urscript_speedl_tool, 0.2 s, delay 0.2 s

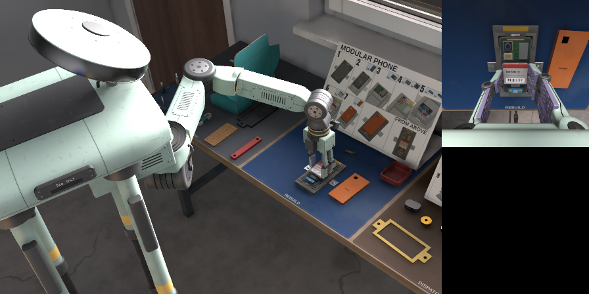R 151 1268 1289, 0 100 0, 67 0 -74, 46. Base. Camera 1315, -9 66 74, 99 13 0

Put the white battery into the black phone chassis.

speedl(in_tool([-0.002, -0.001, 0.015, 0.00, 0.00, -0.05]), a=5)
rq_move(167)
set_base([0.000, 0.000, 0.00])
